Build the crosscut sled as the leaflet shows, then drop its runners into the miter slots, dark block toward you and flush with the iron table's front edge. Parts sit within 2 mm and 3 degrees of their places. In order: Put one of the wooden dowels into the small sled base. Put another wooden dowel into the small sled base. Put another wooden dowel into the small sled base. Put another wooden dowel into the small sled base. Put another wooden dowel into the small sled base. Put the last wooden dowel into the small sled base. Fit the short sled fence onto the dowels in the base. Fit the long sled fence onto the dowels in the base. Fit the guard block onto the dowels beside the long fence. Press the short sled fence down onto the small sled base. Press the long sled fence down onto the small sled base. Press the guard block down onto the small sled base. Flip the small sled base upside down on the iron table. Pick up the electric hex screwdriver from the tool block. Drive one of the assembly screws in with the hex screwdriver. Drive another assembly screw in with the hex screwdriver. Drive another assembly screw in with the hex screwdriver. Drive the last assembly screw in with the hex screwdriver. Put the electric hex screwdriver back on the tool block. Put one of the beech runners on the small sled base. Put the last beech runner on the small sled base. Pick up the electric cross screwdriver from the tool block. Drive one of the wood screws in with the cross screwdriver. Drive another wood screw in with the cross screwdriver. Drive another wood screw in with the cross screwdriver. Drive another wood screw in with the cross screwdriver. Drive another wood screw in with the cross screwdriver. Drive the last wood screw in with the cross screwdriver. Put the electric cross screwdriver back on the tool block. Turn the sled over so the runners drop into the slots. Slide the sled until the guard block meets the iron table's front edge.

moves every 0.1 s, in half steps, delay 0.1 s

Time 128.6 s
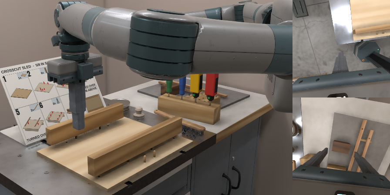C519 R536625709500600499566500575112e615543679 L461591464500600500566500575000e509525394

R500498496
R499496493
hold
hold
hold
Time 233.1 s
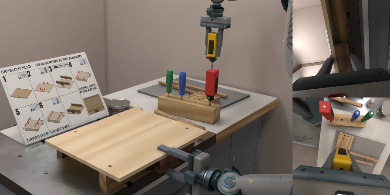C519 R579589674499600499419500559042e661509656 L514642525427500568500600500060e637614447

R462384389498452499500
R462384389498452499500
R464386390498452499500
R465392393498450499500
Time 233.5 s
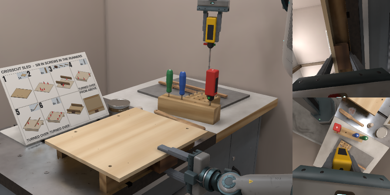C519 R572570656499600499406500534042e657509657 L514642525427500568500600500060e637614447

R465406393498450499500
R459440381498452499500
R456478370498454499500
R455516368498450499500
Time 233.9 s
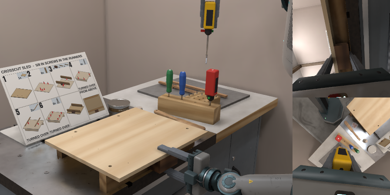C519 R566554637500600498400500506042e644510661 L514642525427500568500600500060e637614447

R458542374498442499500
R458558374498438499500
R457566368497438501500e377522501
R455568363497440501500e363524492
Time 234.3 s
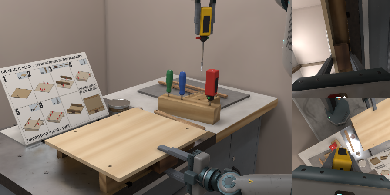C519 R558559616501600499404501474042e625513663 L514642525427500568500600500060e637614447

R454568360497440501500
R454568360500440500500
R454570360500440500500
R453570362499440502500
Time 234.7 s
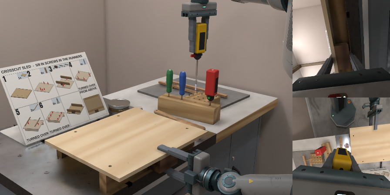C519 R550572593502600499419501441042e598518660 L514642525427500568500600500059e637615446

R457570367497442501500
R466566389497452501500e385556435
R476560419498464499500e421546449
R487552455499480502500e463536470
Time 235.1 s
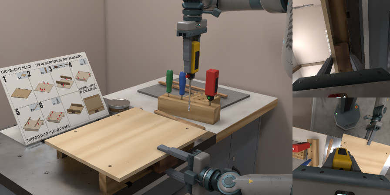C519 R542585571502600499444501417042e572529649 L514642525427500568500600500059e637615446

R496546480e492530489
R501530494e504518497
hold
hold
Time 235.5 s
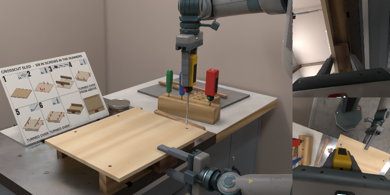C519 R540594565502600499451500413042e567535645 L514642525427500568500600500059e637614446

hold
hold
hold
hold
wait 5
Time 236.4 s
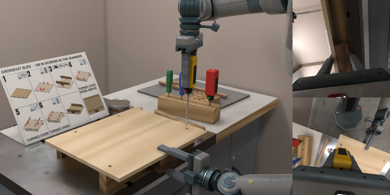C519 R540594565502600499451500413042e567535645 L514642525427500568500600500059e637614447

hold
R505504498
R507510499
R507516499
R505516498
R504522497
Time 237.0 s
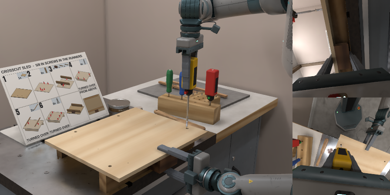C519 R540596566502600499451500413042e568536645 L514642525427500568500600500060e637614447

R504524497
R504524497
R501520498
R501510498
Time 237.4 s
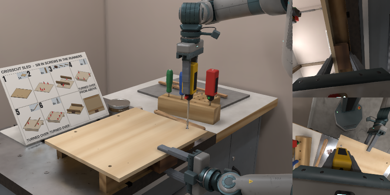C519 R541600566502600499451500413042e569538645 L514642525427500568500600500060e637614447

hold
hold
hold
R503512499
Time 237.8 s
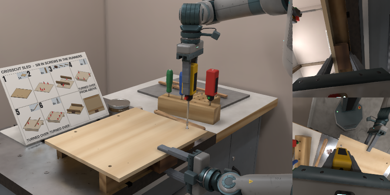C519 R541601566501600499452500412042e569539645 L514642525427500568500600500060e637614447

hold
R502512496
R501512498
R501512498
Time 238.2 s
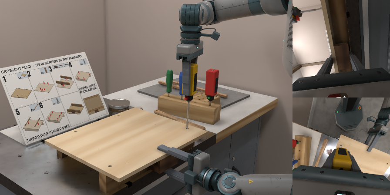C519 R541601566502600499452500412042e569539645 L514642525427500568500600500060e637614447

R501512498
R501512498
R501512498
R501512498
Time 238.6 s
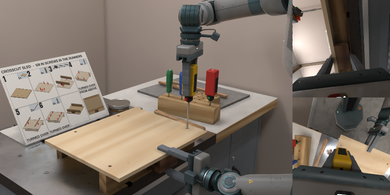C519 R541602566502600499452500412042e569539645 L514642525427500568500600500060e637614447

R502512496
R502512496
R501512498500504500500
R501512498
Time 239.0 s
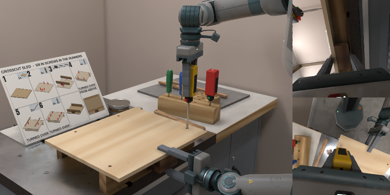C519 R541602566502600499453500412042e569540645 L514642525427500568500600500060e637614447

R501512498
R501512498
R502512496
R502512496
